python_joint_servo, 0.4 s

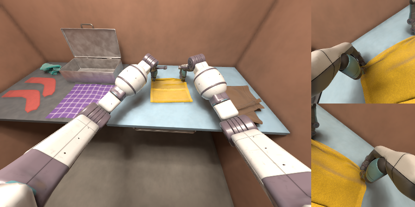R joints 76 19 -30 69 26 -69 15, 972 -189 870, 5 0 -100, 99 9 5, 0, tips 23 51 150, 29 72 153, 6 71 152. L joints 80 14 -45 71 19 -74 40, 954 54 870, 5 0 -100, -100 -6 -5, 0, tips 23 -52 150, 30 -73 153, 6 -71 152. Torso joints 452. Base. Head 3 49. Camera 206 4 1406, 66 3 -75, 5 -100 0
right.servo_j([1.321, 0.329, -0.528, 1.202, 0.455, -1.202, 0.267])
right.gripper.move(0.000)
right.move_thumb(0.023, 0.051, 0.150)
right.move_index(0.029, 0.072, 0.153)
right.move_middle(0.006, 0.071, 0.152)
left.servo_j([1.390, 0.247, -0.787, 1.241, 0.331, -1.285, 0.698])
left.gripper.move(0.000)
left.move_thumb(0.023, -0.052, 0.150)
left.move_index(0.030, -0.073, 0.153)
left.move_middle(0.006, -0.071, 0.152)
torso.move(0.452)
base.move(0.000, 0.000, 0.000)
head.move(0.048, 0.851)

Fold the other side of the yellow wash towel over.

right.servo_j([1.315, 0.332, -0.528, 1.209, 0.455, -1.208, 0.269])
right.move_thumb(0.026, 0.079, 0.137)
right.move_index(0.029, 0.048, 0.144)
right.move_middle(0.007, 0.061, 0.149)
left.servo_j([1.386, 0.248, -0.789, 1.245, 0.332, -1.291, 0.697])
left.move_thumb(0.026, -0.079, 0.137)
left.move_index(0.029, -0.050, 0.144)
left.move_middle(0.007, -0.063, 0.149)
